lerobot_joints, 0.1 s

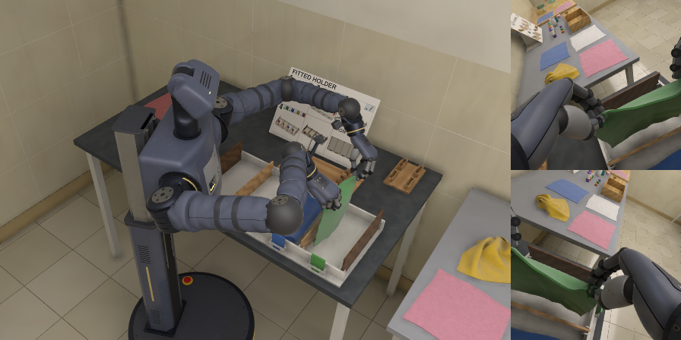R joints 109 13 -100 113 -113 90 -46, 485 39 233, 13 25 -96, 89 -46 0, 0, tips 13 42 123, 23 56 125, 6 57 126, -10 43 56, -22 42 51. L joints 80 56 -68 101 90 -65 21, 562 187 235, -13 -24 -96, -88 47 0, 0, tips 17 -41 122, 23 -56 124, 6 -54 123, -10 -43 56, -22 -42 51. Torso joints 679. Base. Camera 466 -1101 1336, -14 74 -66, 98 21 2
{"right_j1.pos": 109.3, "right_j2.pos": 12.7, "right_j3.pos": -99.5, "right_j4.pos": 113.1, "right_j5.pos": -112.8, "right_j6.pos": 90.0, "right_j7.pos": -45.8, "right_grip.pos": 0, "right_thumb_x.pos": 12.7, "right_thumb_y.pos": 41.8, "right_thumb_z.pos": 122.6, "right_index_x.pos": 23.3, "right_index_y.pos": 55.8, "right_index_z.pos": 125.0, "right_middle_x.pos": 6.1, "right_middle_y.pos": 57.4, "right_middle_z.pos": 125.6, "right_ring_x.pos": -10.0, "right_ring_y.pos": 43.4, "right_ring_z.pos": 55.7, "right_little_x.pos": -21.8, "right_little_y.pos": 41.8, "right_little_z.pos": 51.1, "left_j1.pos": 80.2, "left_j2.pos": 55.8, "left_j3.pos": -68.2, "left_j4.pos": 100.7, "left_j5.pos": 89.9, "left_j6.pos": -64.9, "left_j7.pos": 20.8, "left_grip.pos": 0, "left_thumb_x.pos": 17.1, "left_thumb_y.pos": -41.1, "left_thumb_z.pos": 122.5, "left_index_x.pos": 23.2, "left_index_y.pos": -56.2, "left_index_z.pos": 124.3, "left_middle_x.pos": 5.7, "left_middle_y.pos": -53.5, "left_middle_z.pos": 123.4, "left_ring_x.pos": -10.4, "left_ring_y.pos": -42.7, "left_ring_z.pos": 56.1, "left_little_x.pos": -22.0, "left_little_y.pos": -41.7, "left_little_z.pos": 51.1, "t1.pos": 679.4, "forward.pos": 0.0, "left.pos": 0.0, "turn_left.pos": 0.0}

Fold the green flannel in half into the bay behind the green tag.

{"right_j1.pos": 108.3, "right_j2.pos": 12.3, "right_j3.pos": -100.5, "right_j4.pos": 113.4, "right_j5.pos": -114.1, "right_j6.pos": 89.7, "right_j7.pos": -44.7, "right_grip.pos": 0, "right_thumb_x.pos": 17.1, "right_thumb_y.pos": 58.8, "right_thumb_z.pos": 115.6, "right_index_x.pos": 21.6, "right_index_y.pos": 47.3, "right_index_z.pos": 121.8, "right_middle_x.pos": 5.4, "right_middle_y.pos": 47.3, "right_middle_z.pos": 120.3, "right_ring_x.pos": -10.2, "right_ring_y.pos": 43.7, "right_ring_z.pos": 55.4, "right_little_x.pos": -21.1, "right_little_y.pos": 40.9, "right_little_z.pos": 51.9, "left_j1.pos": 78.9, "left_j2.pos": 56.1, "left_j3.pos": -68.5, "left_j4.pos": 101.2, "left_j5.pos": 89.2, "left_j6.pos": -63.6, "left_j7.pos": 20.7, "left_grip.pos": 0, "left_thumb_x.pos": 16.8, "left_thumb_y.pos": -53.1, "left_thumb_z.pos": 117.4, "left_index_x.pos": 22.1, "left_index_y.pos": -49.2, "left_index_z.pos": 122.2, "left_middle_x.pos": 5.4, "left_middle_y.pos": -50.3, "left_middle_z.pos": 121.4, "left_ring_x.pos": -10.6, "left_ring_y.pos": -43.0, "left_ring_z.pos": 56.0, "left_little_x.pos": -21.3, "left_little_y.pos": -40.8, "left_little_z.pos": 51.6, "t1.pos": 679.5, "forward.pos": 0.1, "left.pos": 0.0, "turn_left.pos": 0.0}
